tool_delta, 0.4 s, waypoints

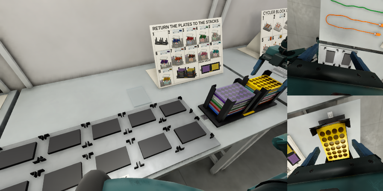R 501 324 442, 0 100 0, 36 0 -93, 104. L -495 276 30, -1 100 -2, -31 2 95, 104. Base. Head -18 43. Camera 440, 0 68 73, 100 0 0

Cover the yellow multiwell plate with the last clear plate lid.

R446474463500500478500 L500500500 B500500500
